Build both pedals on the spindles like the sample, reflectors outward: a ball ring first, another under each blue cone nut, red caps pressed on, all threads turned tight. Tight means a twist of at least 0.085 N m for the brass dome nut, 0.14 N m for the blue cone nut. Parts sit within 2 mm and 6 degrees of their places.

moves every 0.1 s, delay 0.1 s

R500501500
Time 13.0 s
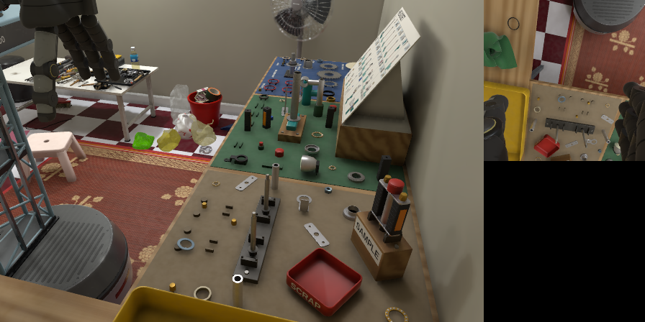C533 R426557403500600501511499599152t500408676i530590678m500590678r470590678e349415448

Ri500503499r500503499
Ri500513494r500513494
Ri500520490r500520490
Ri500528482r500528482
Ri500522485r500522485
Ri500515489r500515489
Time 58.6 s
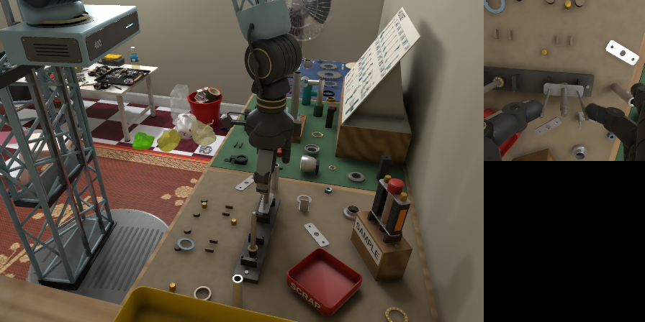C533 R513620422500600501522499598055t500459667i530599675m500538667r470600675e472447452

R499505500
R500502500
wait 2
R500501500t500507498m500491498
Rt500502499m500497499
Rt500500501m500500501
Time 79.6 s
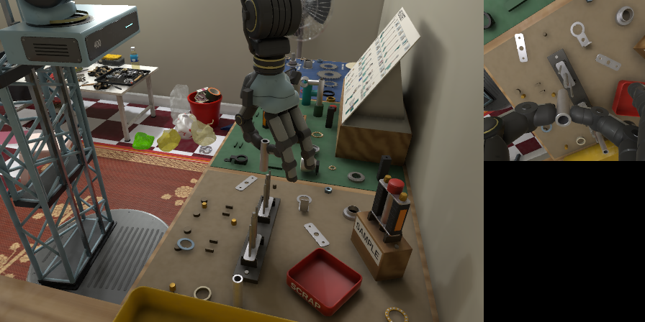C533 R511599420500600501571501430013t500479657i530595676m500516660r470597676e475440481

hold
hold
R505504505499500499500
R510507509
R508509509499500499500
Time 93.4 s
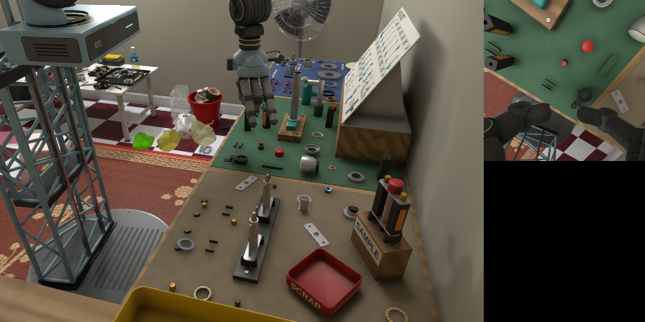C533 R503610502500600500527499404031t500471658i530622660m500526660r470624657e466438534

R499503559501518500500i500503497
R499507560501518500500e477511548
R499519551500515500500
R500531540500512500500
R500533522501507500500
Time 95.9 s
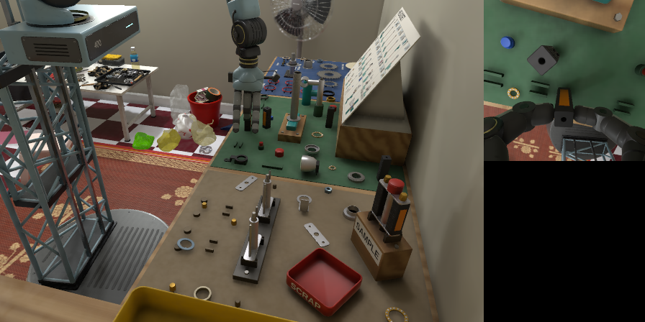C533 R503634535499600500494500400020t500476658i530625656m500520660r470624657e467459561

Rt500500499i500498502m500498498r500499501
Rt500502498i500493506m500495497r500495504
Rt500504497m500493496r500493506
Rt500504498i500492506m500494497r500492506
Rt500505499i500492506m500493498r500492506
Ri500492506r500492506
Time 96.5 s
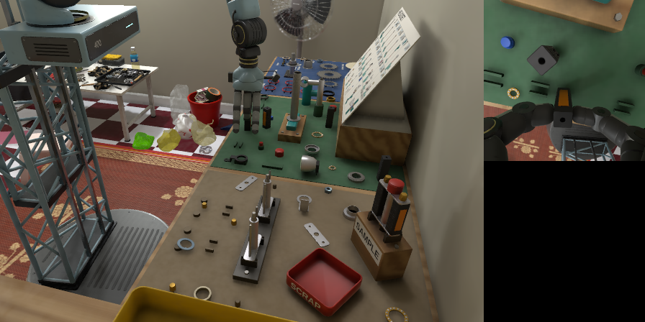C533 R502634535499600500494500400018t500476657i530619661m500518659r470619661e467459561

Ri500492505r500492505
Rt500505498i500492505r500492505
R500499499i500492505m500492497r500492505
R500491496500499500500i500492505r500492505
R501481491500497500500i500492505m500492496r500492504
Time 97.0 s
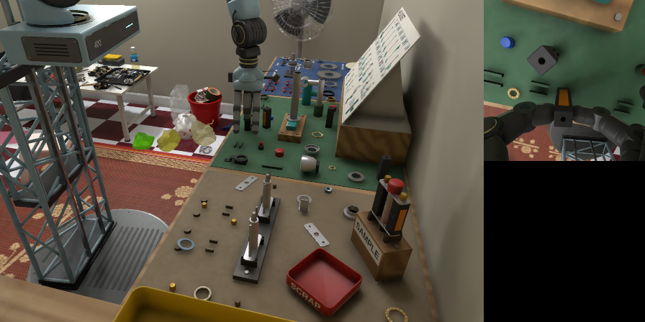C533 R503634535499600500494500400018t500477658i530607669m500518660r470607669e467458561

R502474477500492500500i500493504r500491504
R504472462500487500500e498475473
R506476446500481500500e506476461
R507480437500478500500e512480452
R506483433500476500500e513482448
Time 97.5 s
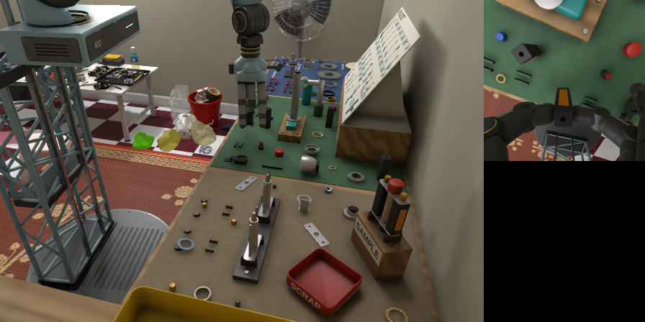C533 R504621520500600500513500401017t500477658i530598676m500518660r470596675e466448550

R506483432500476500500
R507483432500476500500
R507483432500476501500
R507483433499476501500
R506483433499477500500e501491458
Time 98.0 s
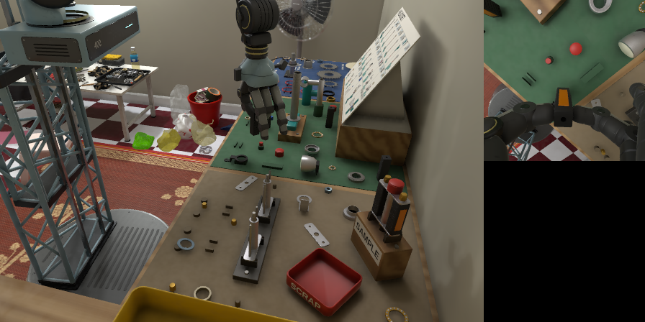C533 R508612485500600501554501416017t500477658i530597676m500518660r470595675e472439521

R507483433500477500500e500492458
R507483432500476500500e499494457
R507483432499476500500
R506483434499477500500
R506486439499479500500
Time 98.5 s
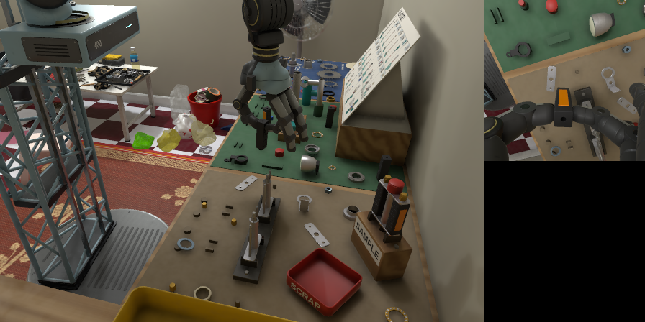C533 R511602449500600500585500447017t500477658i530597676m500518660r470595675e472436497

R506491446499481500500
R504499462500487500500
R503505477500492500500
R501506490
R500503497
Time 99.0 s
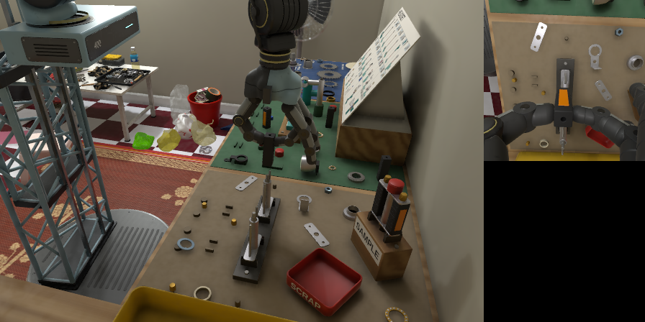C533 R514598426499600501596501473017t500477658i530597676m500518660r470595675e472437480

hold
hold
R502504508500499499500e500499505
R504507514500498498500e501499506
R503510512
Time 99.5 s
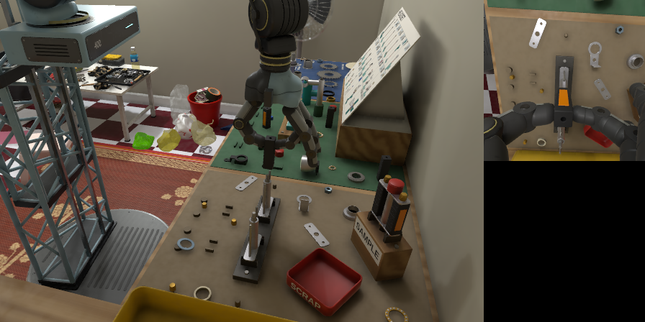C533 R514600425500600500597500476017t500477658i530597676m500518660r470595675e473438479

R501512505
R500512500
R500511499500500499500
R500512500
R500517500
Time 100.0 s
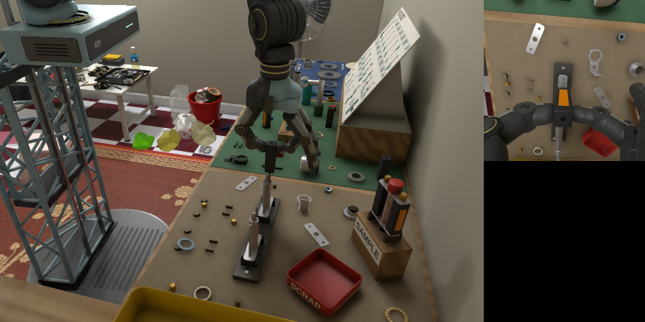C533 R515605428502600500597498477017t500477658i530597676m500518660r470595675e475440479

R500527500
R500535500
R499537500
R500533500
R500523500
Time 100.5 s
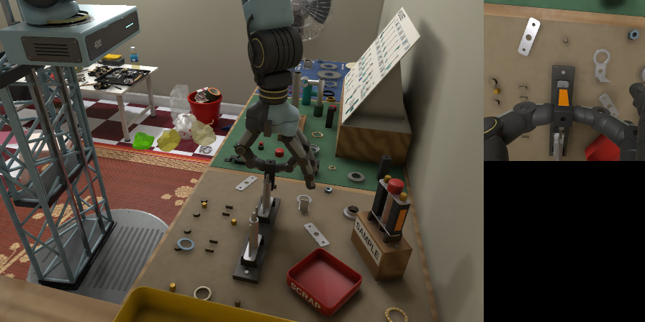C533 R515619428501600500597499477017t500477658i530597676m500518660r470595675e481449472

R500514500
R500506500
hold
hold
hold
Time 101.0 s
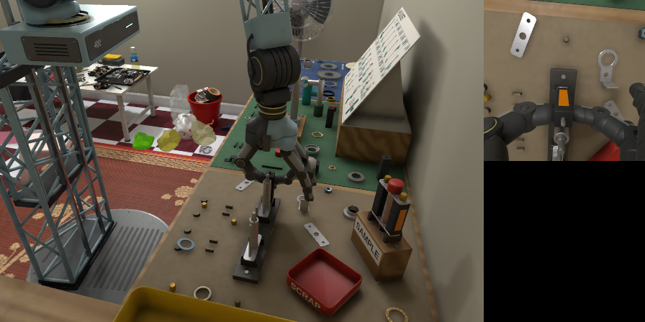C533 R515626428502600500597498477017t500477658i530597676m500518660r470595675e483453469

Rt500502499m500496498
Rt500500499m500499500
Rt500499500m500501500
Rt500499500
Rt500499500m500501500
Rt500499500i500502499m500501500r500502499
Rt500498500m500502500
hold
Rt500497500m500503499
R500500500t500498500i500512493m500504499r500512494
R500495502500498500500t500499500i500516490m500503500r500519489
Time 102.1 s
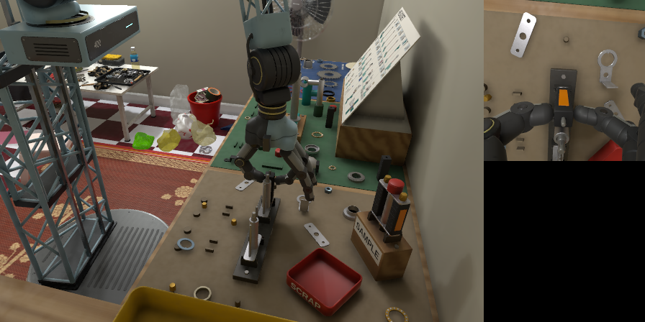C533 R515626428502600500597498477024t500474657i530599675m500522660r470597675e483453469

R500487507500496500500i500516490
R500484519500488500500i500514490r500513491e493484520
R501486535499478501500i500511491r500510493e492483524
R502492552499468501500t500499501m500502500r500508494e492484525
R503497562499461501500i500504496r500506496
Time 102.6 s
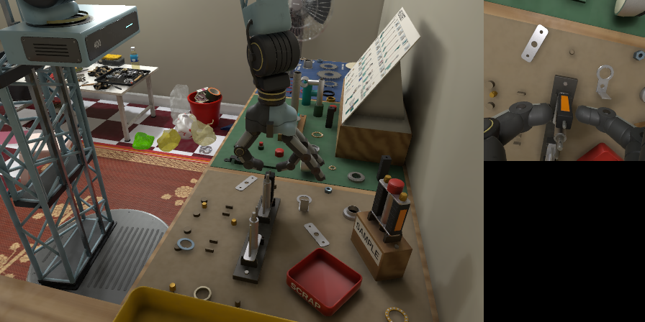C533 R515620436502600500600498495028t500473657i530620661m500524660r470619662e480448475

R502500568499457501500i500505496
R503501570500456501500
R503501570500456500500i500504496
R503501569500456500500i500501499r500501499
R503501570500456501500e498496536
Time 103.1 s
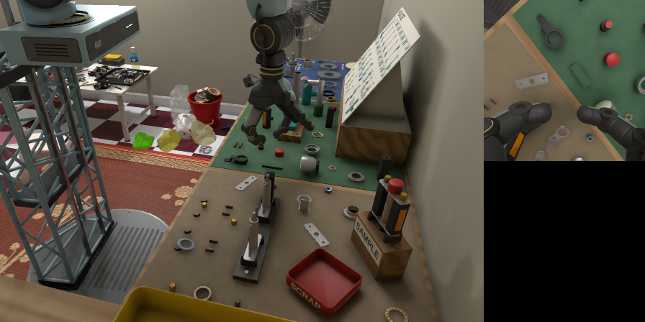C533 R516619468501600500580500560031t500472658i530624657m500526660r470624658e478442489

R502501570500457501500e498498538
R502501570500457500500e497499536
R502501569500456500500e496500533
R503501570500456501500e496501532
R503501569500457501500e497503530
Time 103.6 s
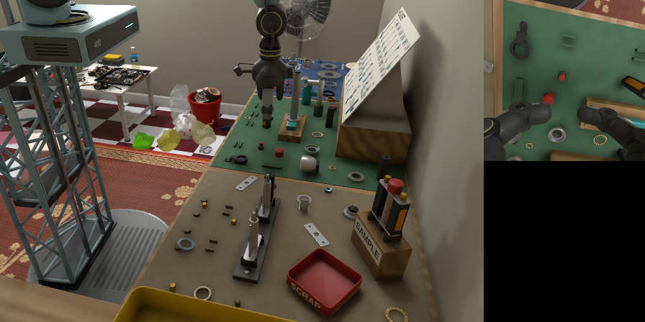C533 R518619508500600499503501600031t500472658i530625657m500526660r470623658e477442508

R503503563501461500500e498504527
R502506554501466500500
R501511540501475500500
R501515524501485500500
R500513510501493500500
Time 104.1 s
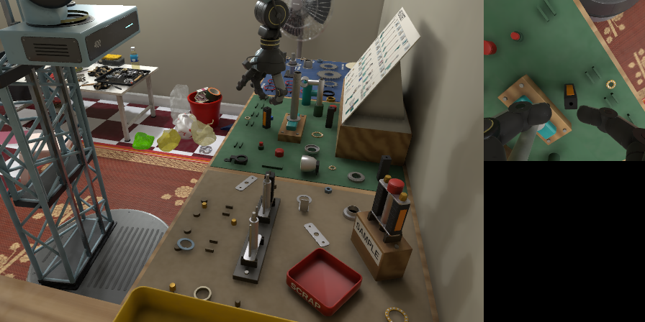C533 R519621539500600500440500580031t500472658i530625657m500526660r470623658e477446523

R500507503
hold
hold
R500501499
hold
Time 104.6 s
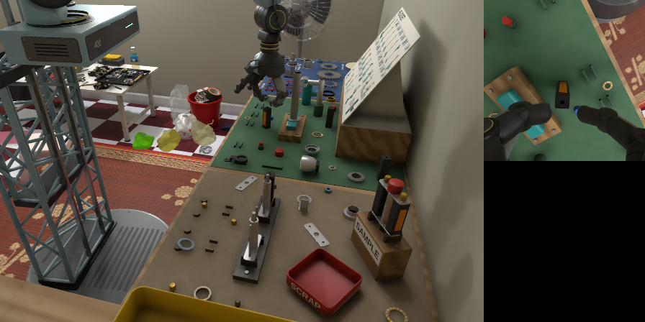C533 R519624541499600500435499576031t500472658i530625657m500526660r470623658e479449524

hold
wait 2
R500513499
R500525499
R500527499
R500520500
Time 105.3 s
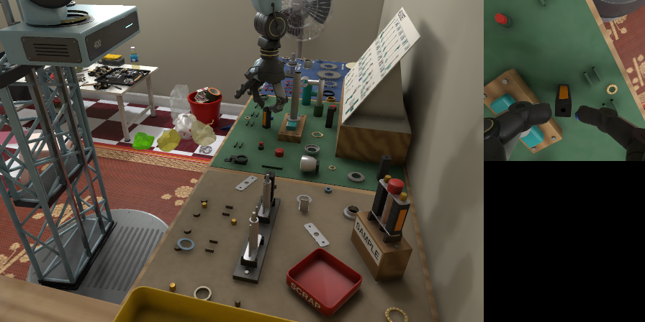C533 R519631541499600500436499576031t500472658i530625657m500526660r470623658e482452524

R499511500
hold
hold
Rt500502500m500498500
Rt500505500m500495500
Rm500495500
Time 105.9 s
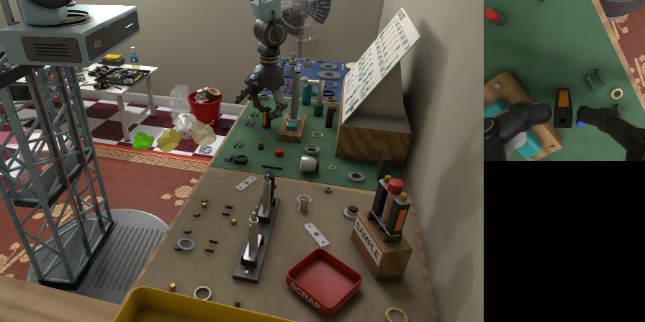C533 R519634541500600500436499576030t500472658i530625657m500526660r470623658e485457525

Rt500504500m500495500
Rt500503500m500495500
Rt500503500m500495500
Rt500499499m500499499
Rt500500498i500498502m500497498r500500499
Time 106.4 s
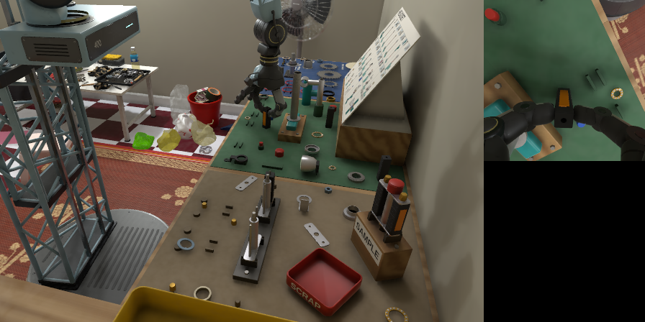C533 R519634541500600500436499576019t500477659i530625657m500519661r470623658e485456525

Rt500502498i500494505m500494497r500497503
Rt500504498i500493506m500493497r500493506
Rt500504498i500493506r500492506
Rt500506498i500492506m500493497r500491507
Ri500492506r500493505
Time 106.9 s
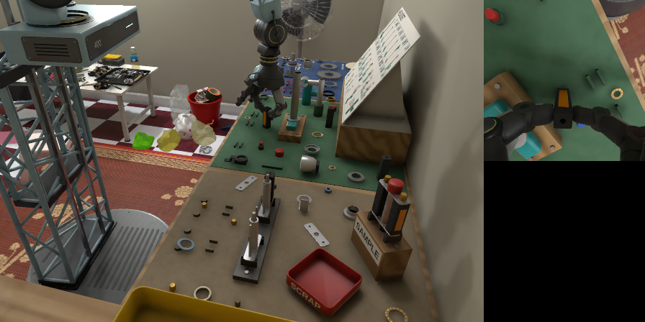C533 R519634541500600500436499576018t500477657i530618663m500518659r470615665e485457525

Ri500492506r500493505
Ri500492505r500496503
R500500499500501500500r500496502
R499491498500503500500t500504498i500497502r500499500
R497481495500507500500i500496502
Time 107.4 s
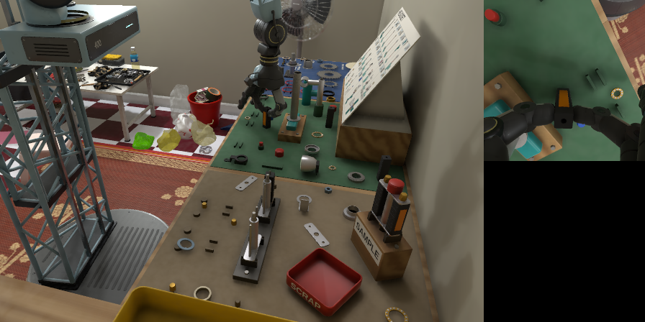C533 R519634541499600500436499577017t500477658i530605671m500518660r470606672e484456525

R493476486500519500500
R489477477500531500500
R486483470500540500500i500497502
R484488467500546500500i500496502
R483492465500548501500
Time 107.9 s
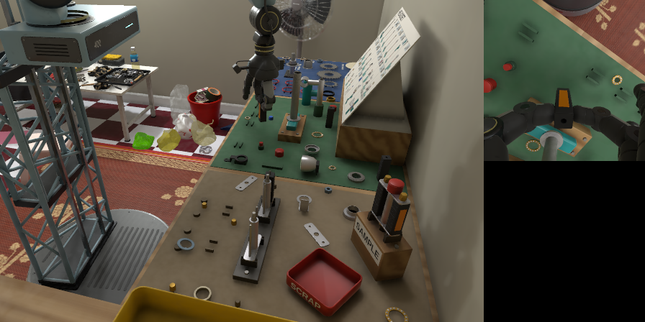C533 R514623530500600500481500598018t500477658i530601674m500518660r470602674e478446522

R484492465500548501500i500499500e490487494
R483492465500547501500i500499500
R483492466500547501500i500498501
R483493465499547501500
R485492464499548501500i500497501
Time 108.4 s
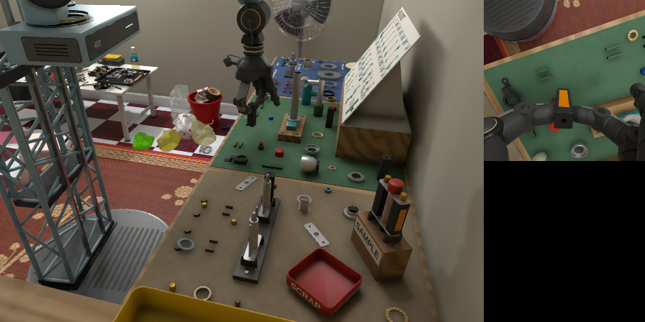C533 R506619514500600501558500582017t500477658i530598675m500518660r470602674e473439516

R486492466500548500500
R488492465500547500500
R490493463500547501500e494493496
R491493465500547501500e495495501
R493492466499547500500
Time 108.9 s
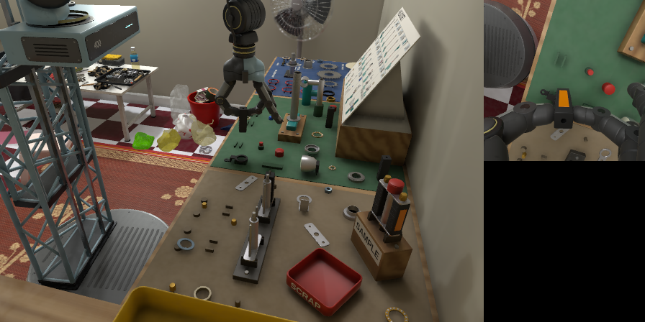C533 R498614493499600501600501498017t500477658i530595676m500518660r470602674e470435510

R495492464499547500500
R497492464500547501500
R499493464500547501500
R501493463499548500500
R502493463499548500500e505508511
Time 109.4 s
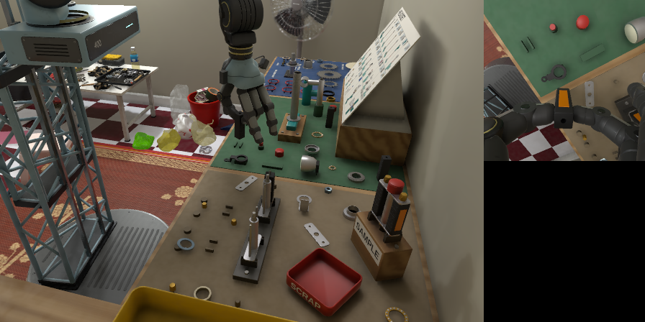C533 R497609475499600501562501422017t500477658i530595676m500518660r470602674e469434511

R504492463500547500500e508510512
R507492463500547500500
R509493463499548501500
R510493462499548501500
R511493463499546500500
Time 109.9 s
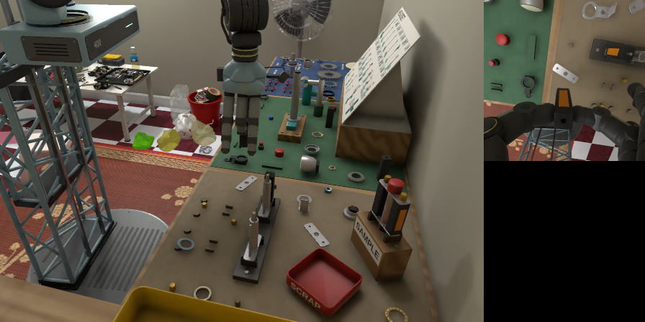C533 R500604455499600501478501402017t500477658i530595676m500518660r470602674e475440515

R511493463499546500500e514519504
R511493464500546500500e516521504
R512493465500545500500e516522501
R512493464499545500500e516521498
R511493464499544500500e515521496
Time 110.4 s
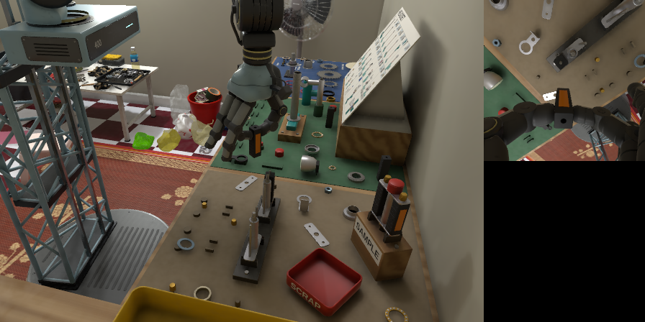C533 R506600436500600501412500452017t500477658i530595676m500518660r470602674e483451516

R511494466499542500500e515521493
R510497468500540500500e515522491
R508502475500532500500
R506508484500521500500
R503508492499510500500
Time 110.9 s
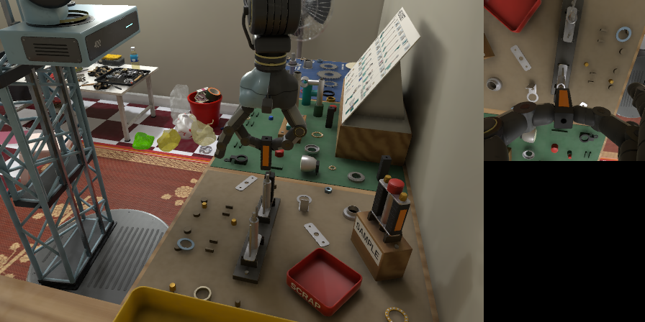C533 R512598420499600501402499518017t500477658i530595676m500518660r470602674e491463513

hold
hold
R499501500500500499500
hold
R499502498
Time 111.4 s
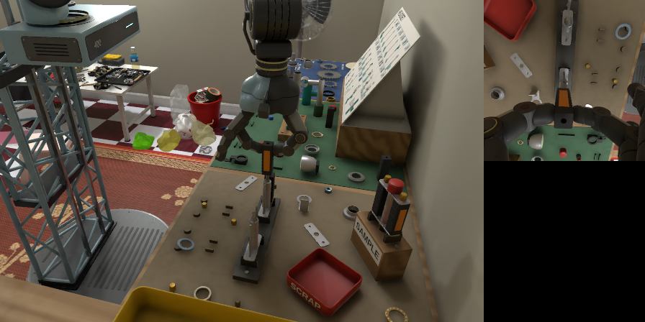C533 R512600419500600501403500524017t500477658i530595676m500518660r470602674e493465511

R498504493500500501500
R497507489501499502500
R497511491
R498512496
R499511500
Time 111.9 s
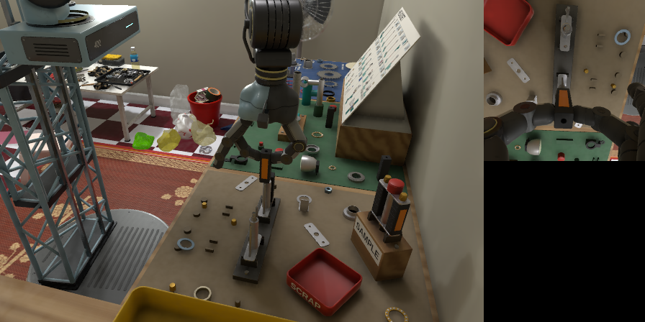C533 R511603415498600502403498523017t500477658i530595676m500518660r470602674e494468507

R500510500
R500513499e504509500
R500518499
R500528500
R500536500
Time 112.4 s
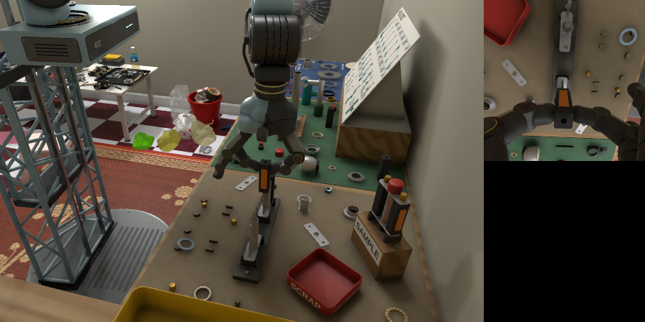C533 R511610415498600501403498523017t500477658i530595676m500518660r470602674e497472506

R499537500
R500532501e508520496
R500522501e506516499
R500513501e503508499
R500505500e500501499
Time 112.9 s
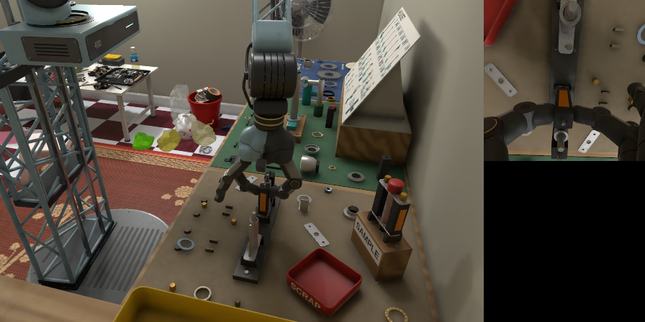C533 R511626415498600502403498523017t500477658i530595676m500518660r470602674e501483502

Re499498500
R500501500
hold
Rt500503499m500494497r500505497
Rt500501500m500498500r500502499
Rt500499500m500501500r500501500
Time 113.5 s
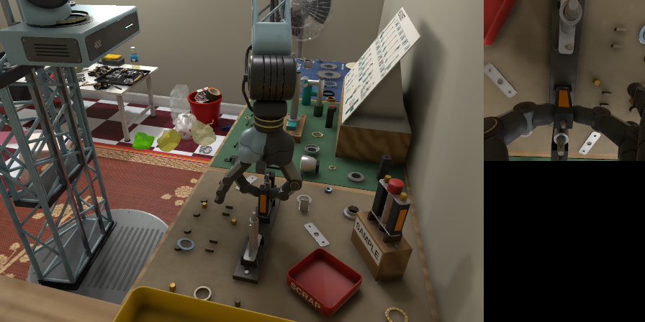C533 R511626415498600501403498523017t500477657i530595676m500518660r470602674e501483502

Rr500499500
Rt500499500m500501500
Rt500499500m500501500
Rt500498500i500505497m500502500r500505497
Rm500503500
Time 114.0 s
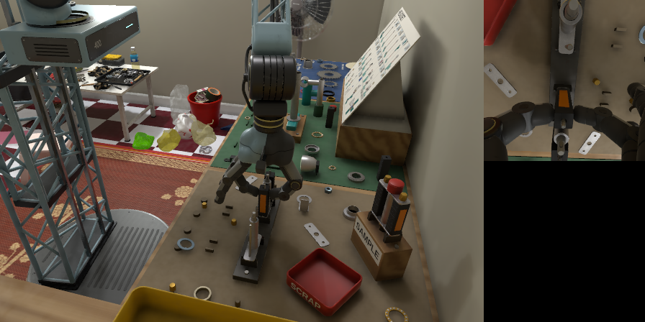C533 R511626415498600501403498523021t500476658i530595676m500520660r470601674e501483502

Rt500498500r500504498
Rt500497500i500509496m500503500r500507496
R500498500t500498500i500516491r500512492
R501489500i500518489m500502500r500511492
R504478502i500515489
